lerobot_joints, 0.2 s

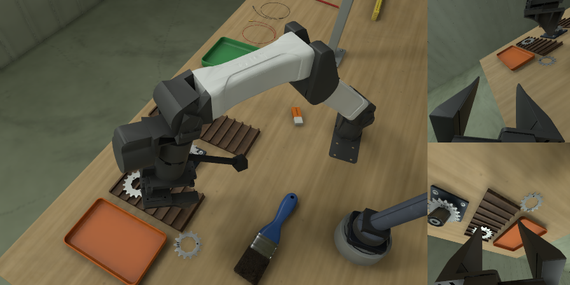R joints 50 47 45 74 97 14, 371 59 83, 23 10 -97, -58 81 -6, 72. L joints -62 -13 160 22 15 67, 282 344 108, 88 -41 -26, -48 -69 -55, 75. Camera 188 340 665, 23 -57 -79, -93 -37 -1
{"right_j1.pos": 50.2, "right_j2.pos": 47.5, "right_j3.pos": 45.4, "right_j4.pos": 74.3, "right_j5.pos": 96.5, "right_j6.pos": 13.6, "right_grip.pos": 96, "left_j1.pos": -62.0, "left_j2.pos": -13.1, "left_j3.pos": 160.1, "left_j4.pos": 21.7, "left_j5.pos": 15.2, "left_j6.pos": 67.4, "left_grip.pos": 100}

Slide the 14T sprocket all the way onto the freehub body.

{"right_j1.pos": 52.9, "right_j2.pos": 49.1, "right_j3.pos": 43.8, "right_j4.pos": 74.1, "right_j5.pos": 100.8, "right_j6.pos": 23.6, "right_grip.pos": 96, "left_j1.pos": -62.0, "left_j2.pos": -13.1, "left_j3.pos": 160.1, "left_j4.pos": 21.7, "left_j5.pos": 15.2, "left_j6.pos": 67.4, "left_grip.pos": 100}
